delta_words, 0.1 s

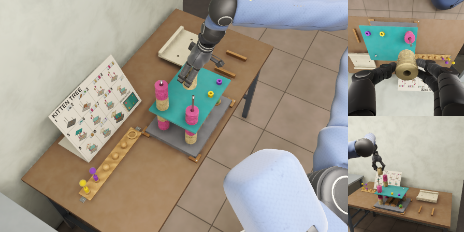R 54 1038 897, -23 96 14, -54 -1 -84, 44, tips 0 -33 175, 15 33 177, -15 35 178. Base. Camera 1501, -1 83 56, 100 1 0

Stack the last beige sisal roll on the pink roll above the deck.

R right 11 up 6 near 22 ccw 2 close 15t500527491i500479494m500476493
